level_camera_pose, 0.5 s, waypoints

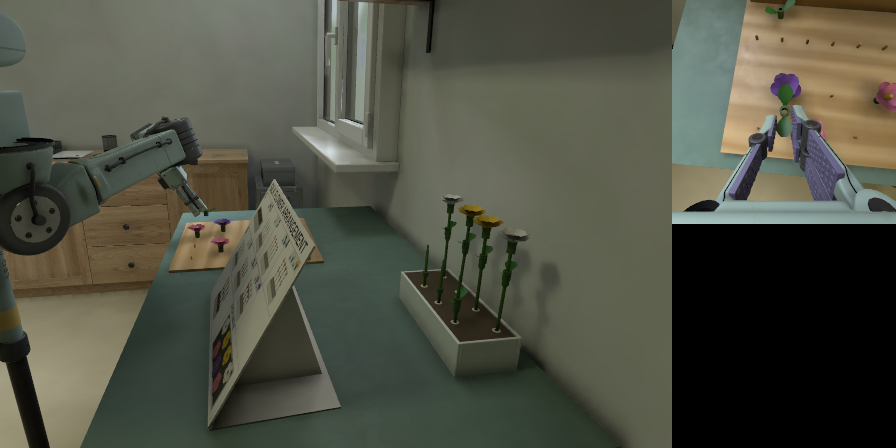R -421 373 1297, 48 87 15, 29 0 -96, 18. Base. Camera 465, 1 31 95, 100 -2 0
R395593574548587515529500404018 B500500500

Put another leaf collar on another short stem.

R436580556545587521542500409016
